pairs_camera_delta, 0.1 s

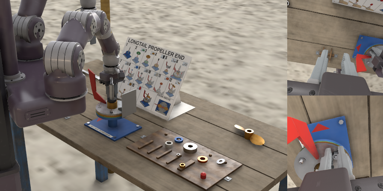R -137 8 1980, 0 91 42, 74 -28 62, 14. L -242 -250 2059, 0 91 42, 71 30 -64, 30. Base. Camera 945, 0 -91 -42

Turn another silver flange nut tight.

R: position x=+3 y=-1 z=+1 rotation rx=-0.1 ry=+26.3 rz=+12.2 grip=-13 | L: position x=+0 y=+0 z=+0 | base forward=+0 left=+0 turn_left=+0.0
